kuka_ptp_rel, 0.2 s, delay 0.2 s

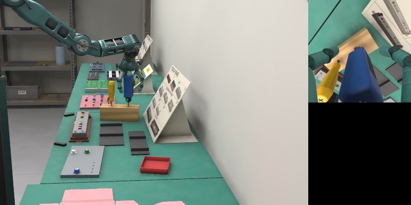R joints -49 46 50 39 -88 101, 389 459 162, 1 0 -100, 63 -78 0, 88, tips 0 -53 153, 45 26 152, -45 26 153. Torso joints 779. Base. Camera 1130 -1434 638, -30 92 -26, 95 31 1

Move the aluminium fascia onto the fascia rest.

PTP_REL {A1 0.05, A2 1.25, A3 5.53, A4 0.68, A5 -5.05, A6 4.84}
GRIP(92.2)
